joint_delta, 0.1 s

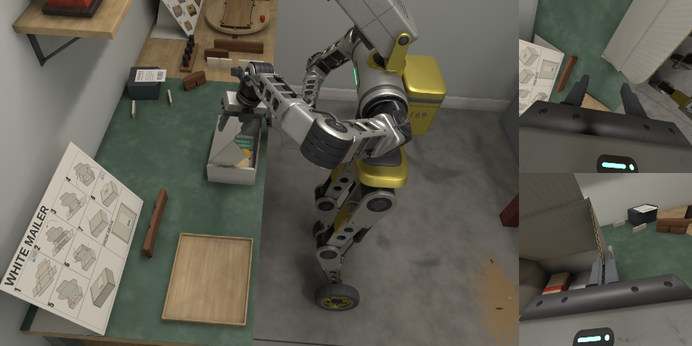R joints 27 32 -76 124 -46 -84 81, 432 -87 120, 99 -3 -17, -3 -100 0, 2. L joints 129 43 -116 114 100 -69 -6, 452 149 273, 34 -7 -94, -91 -30 -30, 57. Torso joints 472. Base. Camera 352 977 1082, 1 -64 -77, -100 -6 4

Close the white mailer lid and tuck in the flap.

R499499500498504500501498 L488449515457525477414503 T501 B500500500
